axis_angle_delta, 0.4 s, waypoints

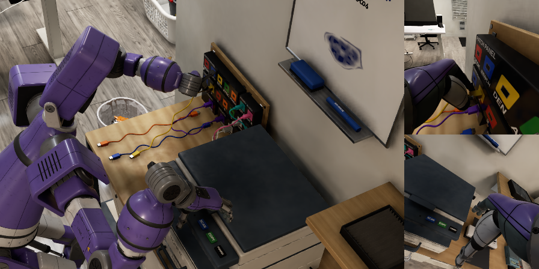R 340 -481 459, 0 0 -100, 100 0 0, 96, tips 15 -12 123, 21 106 124, 4 106 125, -13 107 122. L 685 271 168, 60 6 -80, 10 -100 0, 3, tips 14 -35 124, 15 -61 126, 6 -45 62, -10 -44 56. Base. Camera -60 -1308 1675, 30 64 -71, 92 -38 4

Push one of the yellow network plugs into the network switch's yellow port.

right position: 0.0 -0.1 0.0
left position: 0.1 0.0 0.0; rotation: 0.82 -0.16 -0.56 0.3; gripper: 0.8; thumb: -0.2 0.3 -0.1; index: 0.0 -0.6 0.0; middle: 0.0 0.0 0.0; ring: 0.0 0.1 0.1
base: 0.0 0.0 0.0
